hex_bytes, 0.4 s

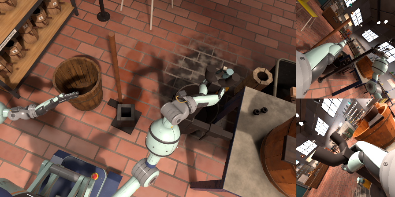R 295 677 374, 36 10 93, 93 2 -36, 14, tips 16 35 122, 21 66 124, 4 62 124, -12 72 121. L -309 919 311, 89 0 -45, -45 -3 -89, 28, tips 55 -104 75, 26 -140 101, 5 -154 102, -18 -145 97. Camera 1719, 6 92 39, 100 -7 0

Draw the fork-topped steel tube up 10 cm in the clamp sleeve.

8297F67F6800800800FFF800800800800800800800800800800800800800800800800800800B35800800800800800800800800800800800800
